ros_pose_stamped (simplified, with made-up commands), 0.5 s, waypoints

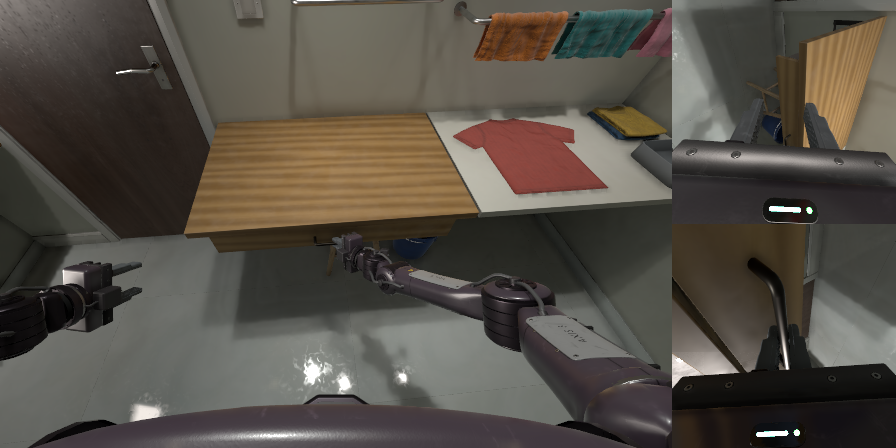R 634 -1 694, 71 50 -50, -55 -6 -83, 10. L 388 428 919, 70 -8 -70, 70 -8 71, 45. Base. Head 0 52. Camera 122 1 1446, 62 0 -79, 0 -100 0
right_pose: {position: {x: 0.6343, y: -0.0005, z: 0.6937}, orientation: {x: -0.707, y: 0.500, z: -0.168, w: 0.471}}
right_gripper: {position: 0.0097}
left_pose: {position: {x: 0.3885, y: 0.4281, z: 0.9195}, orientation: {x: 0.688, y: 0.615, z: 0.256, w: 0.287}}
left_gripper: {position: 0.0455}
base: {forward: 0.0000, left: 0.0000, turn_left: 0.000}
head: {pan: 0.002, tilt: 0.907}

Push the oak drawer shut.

right_pose: {position: {x: 0.6393, y: -0.0003, z: 0.6934}, orientation: {x: -0.703, y: 0.503, z: -0.175, w: 0.473}}
right_gripper: {position: 0.0002}
left_pose: {position: {x: 0.3913, y: 0.4287, z: 0.9178}, orientation: {x: 0.689, y: 0.616, z: 0.254, w: 0.286}}
base: {forward: 0.0002, left: 0.0001, turn_left: 0.001}
head: {pan: 0.002, tilt: 0.905}
